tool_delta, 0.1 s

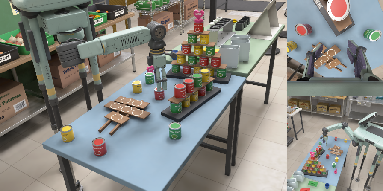R 25 599 1191, 1 100 0, 22 0 -98, 72. Base. Camera 769, -4 48 87, 100 8 0

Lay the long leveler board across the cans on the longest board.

R479498512500499518500 B500500500
